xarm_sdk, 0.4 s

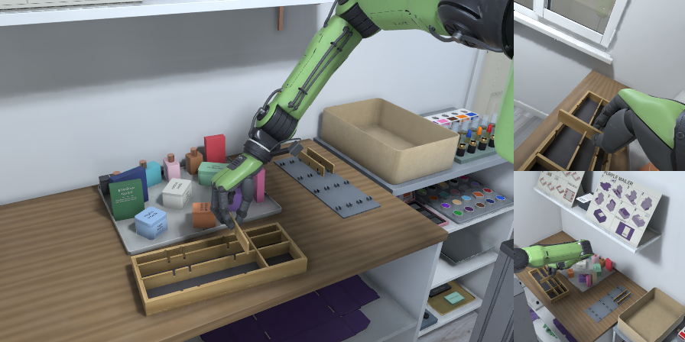R 337 -431 108, 8 21 -97, 99 7 10, 0, tips 15 39 123, 21 54 126, 4 53 124, -10 40 66. Base. Camera 605 319 662, -34 -81 -48, -93 38 2
arm.set_servo_cartesian([337.0, -430.9, 107.8, 174.2, -11.6, 95.4])
arm.set_gripper_position(1)
arm.move_thumb(15.3, 38.6, 123.5)
arm.move_index(21.4, 54.4, 125.5)
arm.move_middle(4.5, 53.0, 124.5)
arm.move_ring(-10.4, 40.1, 66.0)
base.move(0.0, 0.0, 0.0)

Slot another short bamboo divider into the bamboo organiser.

arm.set_servo_cartesian([338.6, -431.5, 65.8, 174.6, -11.9, 95.9])
arm.set_gripper_position(0)
arm.move_thumb(15.0, 44.7, 121.6)
arm.move_index(21.2, 51.8, 124.6)
arm.move_middle(4.6, 49.0, 122.4)
arm.move_ring(-10.4, 40.1, 65.9)
